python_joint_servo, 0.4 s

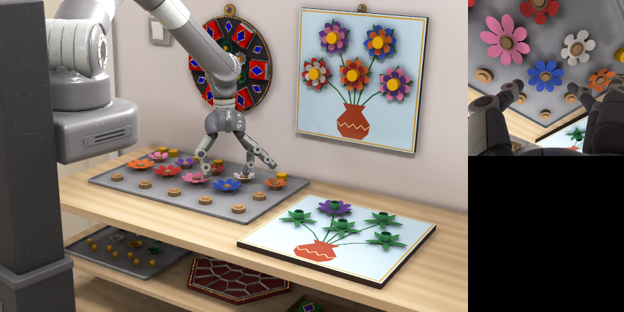R joints -40 66 -35 90 33 49 9, 627 130 868, -2 -7 -100, 80 -60 3, 86, tips 0 -56 176, 30 122 159, 0 53 178, -30 125 157. Torso joints 903. Base. Camera -680 -1134 1527, 69 65 -32, 69 -72 1
arm.servo_j([-0.696, 1.145, -0.619, 1.570, 0.571, 0.848, 0.161])
arm.gripper.move(0.086)
arm.move_thumb(0.000, -0.056, 0.176)
arm.move_index(0.030, 0.122, 0.159)
arm.move_middle(0.000, 0.053, 0.178)
arm.move_ring(-0.030, 0.125, 0.157)
torso.move(0.903)
base.move(0.000, 0.000, 0.000)

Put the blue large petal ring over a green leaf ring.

arm.servo_j([-0.687, 1.156, -0.605, 1.563, 0.580, 0.835, 0.151])
arm.gripper.move(0.087)
arm.move_index(0.030, 0.125, 0.157)
